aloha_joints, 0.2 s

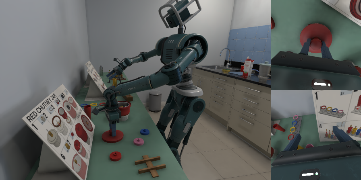R joints 50 63 -67 120 21 -53 -116, 535 -239 204, 81 13 -57, 15 -99 -1, 110. L joints 63 44 -81 61 77 -72 -151, 538 363 29, 0 1 -100, 19 -98 -1, 36. Torso joints 444. Base. Camera 557 1110 463, -18 -95 -27, -98 18 0
[1.098, 0.765, -1.411, 1.068, 1.348, -1.264, -2.642, 0.33, 0.880, 1.101, -1.174, 2.098, 0.374, -0.916, -2.026, 1.00, 0.444, 0.000, 0.000, 0.000]

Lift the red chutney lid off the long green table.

[1.106, 0.776, -1.408, 1.087, 1.348, -1.277, -2.634, 0.20, 0.874, 1.127, -1.174, 2.117, 0.376, -0.904, -2.028, 1.00, 0.444, 0.000, 0.000, 0.000]
